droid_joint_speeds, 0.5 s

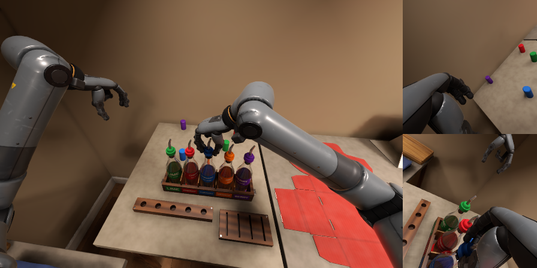R joints 53 40 -41 124 70 -79 10, 479 36 232, 0 1 -100, 36 93 1, 26, tips 16 23 124, 25 64 125, 6 66 125, -14 43 57. L joints 22 59 13 120 66 -95 15, 540 357 318, 6 -1 -100, -97 25 -7, 64, tips 16 -6 123, 27 -87 125, 6 -87 125, -13 -40 66. Torso joints 687. Base. Head 8 41. Camera 134 11 600, 75 10 -66, 13 -99 0

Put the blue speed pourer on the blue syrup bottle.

[-0.03, 0.00, -0.02, 0.00, -0.03, 0.03, -0.01, 0.89, 0.000, 0.013, -0.005, -0.002, -0.007, -0.003, 0.000, -0.005, -0.002, 0.000, 0.000, 0.000, 0.00, 0.00, 0.00, 0.00, 0.00, 0.00, 0.00, 0.33, 0.000, 0.000, 0.000, 0.000, 0.000, 0.000, 0.000, 0.000, 0.000, 0.000, 0.000, 0.000, 0.000, 0.000, 0.000, 0.000, 0.00, 0.00]
